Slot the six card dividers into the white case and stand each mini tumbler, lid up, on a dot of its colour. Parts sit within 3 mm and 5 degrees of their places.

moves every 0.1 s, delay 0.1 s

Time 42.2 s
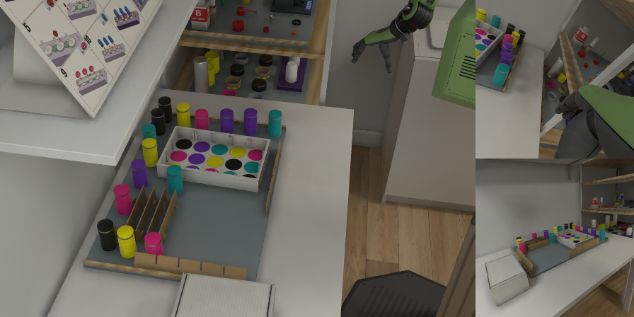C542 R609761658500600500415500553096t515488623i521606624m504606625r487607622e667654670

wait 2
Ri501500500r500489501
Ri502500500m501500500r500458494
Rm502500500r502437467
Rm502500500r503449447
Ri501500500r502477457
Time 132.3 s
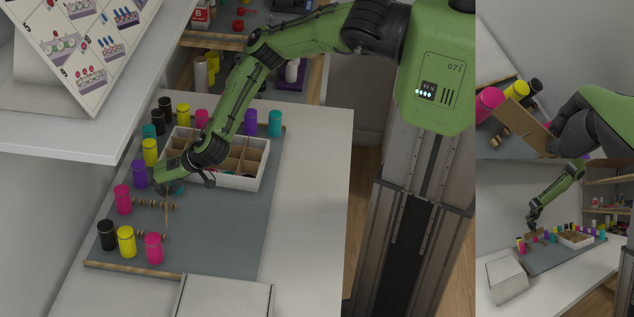C542 R456782535489596526401491492000t515541624i521554625m504555626r490540566e520696575

R513503482497483496500
R513503484497485497500
R511502488497488497500
R507501493498493498500
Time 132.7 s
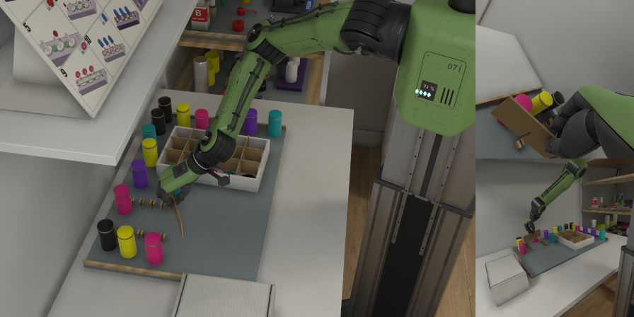C542 R461783528489597520405495470000t515541624i521554625m504555626r490540566e521694578

hold
hold
hold
B500500497
B500500487
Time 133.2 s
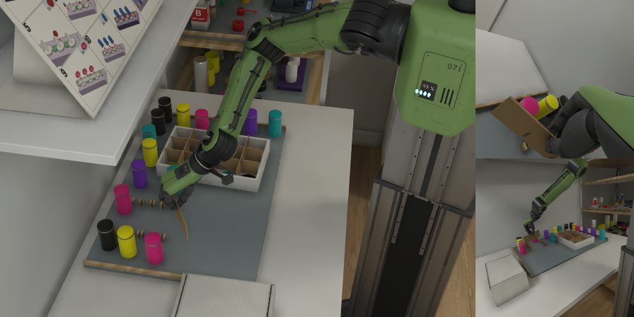C542 R462783526489598518406495467000t515541624i521554625m504555626r490540566e521693578

B500500473
R500500502 B500500458
B500500446
B500500436
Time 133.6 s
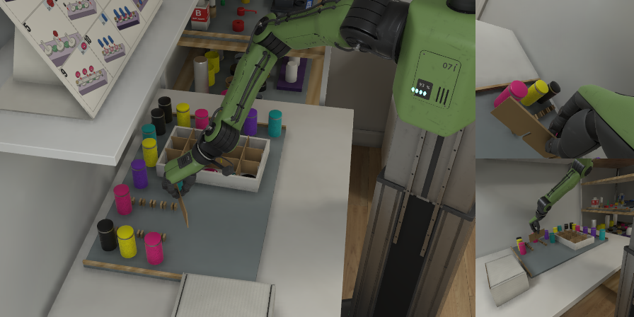C542 R464783540490598519403495475000t515541624i521554625m504555626r490540566e525693585

B500500429
B500500425
R501499500 B500500423
B500500426
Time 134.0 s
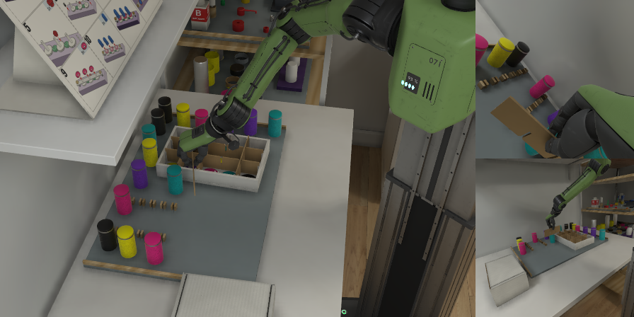C542 R474783575495598520400495499000t515541624i521554625m504555626r490540566e546693605

R500500500 B500500430
B500500438
B500500446
B500500459
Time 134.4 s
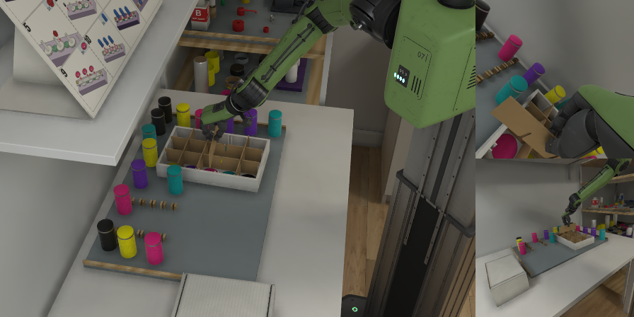C542 R487784598499598521401495516000t515541624i521554625m504555626r490540566e560693614

R499499498500500500500 B500500473
B500500488
R499500498
hold
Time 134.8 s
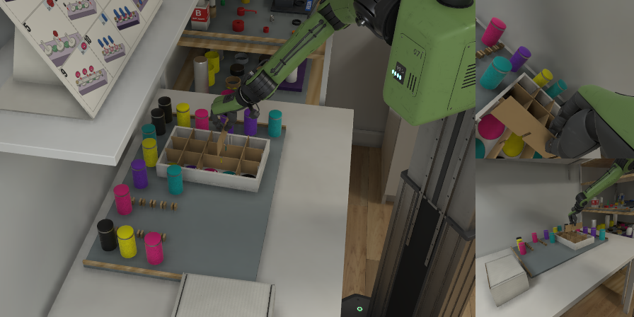C542 R492783606500598521403495522000t515541624i521554625m504555626r490540566e569693619

hold
hold
R498506497500501500500
R496512495
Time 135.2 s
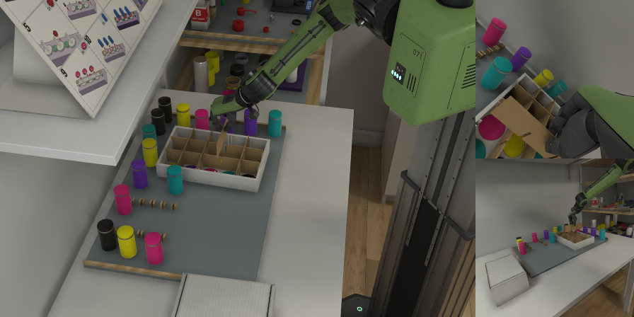C542 R492784606500598521403495523000t515541624i521554625m504555626r490540566e570695618

R497516495500501499500
R498516497
R499511498500500499500
hold
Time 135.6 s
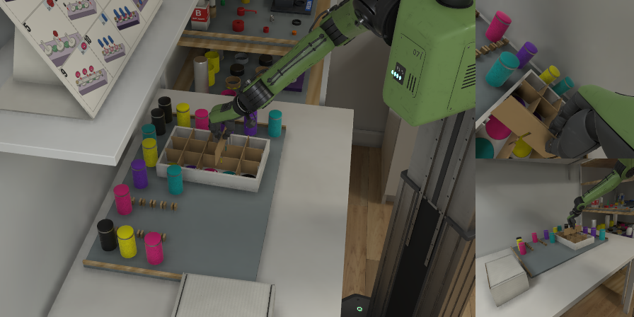C542 R491791604502598521403497524000t515541624i521554625m504555626r490540566e571703612

R500500500
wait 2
R501501501500501500500
R501503502
R501505501
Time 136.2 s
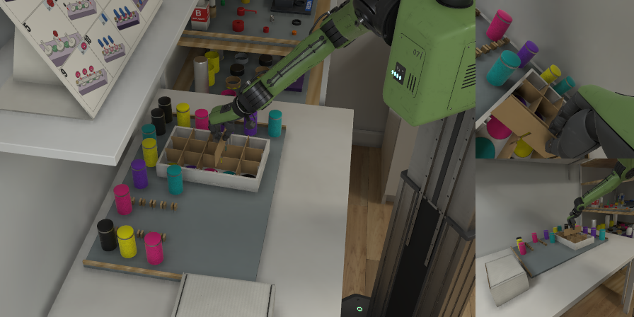C542 R491791604502598521403497524000t515541624i521554625m504555626r490540566e571703612

R500507501
R500509501500500499500
R499510500
R500507500
